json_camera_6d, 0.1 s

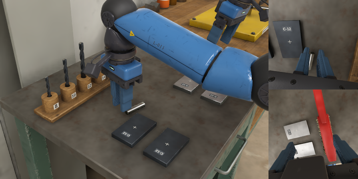R 246 -139 829, -25 76 60, 66 -32 68, 94. L -30 32 695, 0 83 56, -65 -43 63, 21. Camera 1308, 3 -84 -54
{"right": {"position": [0.246, -0.139, 0.829], "rotation": [-0.710, -0.568, 0.416, 0.657, -0.322, 0.682], "gripper": 0.094}, "left": {"position": [-0.030, 0.032, 0.695], "rotation": [-0.763, 0.362, -0.535, -0.646, -0.432, 0.629], "gripper": 0.021}}

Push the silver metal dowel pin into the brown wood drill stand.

{"right": {"position": [0.246, -0.139, 0.829], "rotation": [-0.710, -0.568, 0.416, 0.657, -0.322, 0.682], "gripper": 0.094}, "left": {"position": [-0.020, 0.031, 0.707], "rotation": [-0.758, 0.366, -0.540, -0.653, -0.429, 0.625], "gripper": 0.021}}
